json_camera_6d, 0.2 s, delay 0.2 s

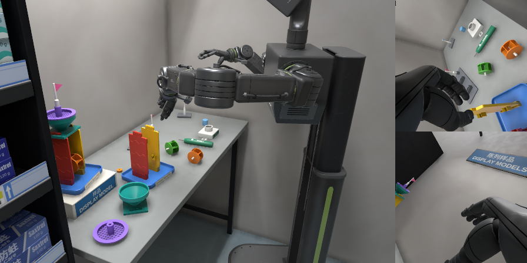R 47 -307 1489, -71 70 -1, -59 -61 -53, 81, tips 13 -10 103, 18 89 104, 3 90 105, -11 90 102, -24 88 86. L -123 -54 1164, -42 82 39, -21 33 -92, 15, tips 13 -27 104, 20 -53 105, 5 -54 104, -8 -34 55, -18 -33 50. Base. Camera 675, 1 -92 -40
{"right": {"position": [0.047, -0.307, 1.489], "rotation": [0.375, 0.374, -0.848, -0.592, -0.607, -0.530], "gripper": 0.081, "thumb": [0.013, -0.010, 0.103], "index": [0.018, 0.089, 0.104], "middle": [0.003, 0.090, 0.105], "ring": [-0.011, 0.090, 0.102], "little": [-0.024, 0.088, 0.086]}, "left": {"position": [-0.123, -0.054, 1.164], "rotation": [0.882, 0.470, -0.030, -0.207, 0.331, -0.921], "gripper": 0.015, "thumb": [0.013, -0.027, 0.104], "index": [0.020, -0.053, 0.105], "middle": [0.005, -0.054, 0.104], "ring": [-0.008, -0.034, 0.055], "little": [-0.018, -0.033, 0.050]}, "base": [0.000, 0.000, 0.000]}

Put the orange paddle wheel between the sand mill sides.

{"right": {"position": [0.047, -0.307, 1.489], "rotation": [0.375, 0.373, -0.848, -0.592, -0.608, -0.529], "gripper": 0.081, "thumb": [0.013, -0.010, 0.103], "index": [0.018, 0.089, 0.104], "middle": [0.003, 0.090, 0.105], "ring": [-0.011, 0.090, 0.102], "little": [-0.024, 0.088, 0.086]}, "left": {"position": [-0.087, -0.049, 1.219], "rotation": [0.926, 0.286, 0.246, 0.145, 0.333, -0.932], "gripper": 0.013, "thumb": [0.013, -0.026, 0.104], "index": [0.020, -0.051, 0.105], "middle": [0.005, -0.052, 0.105], "ring": [-0.008, -0.034, 0.056], "little": [-0.018, -0.033, 0.050]}, "base": [0.000, 0.000, 0.001]}
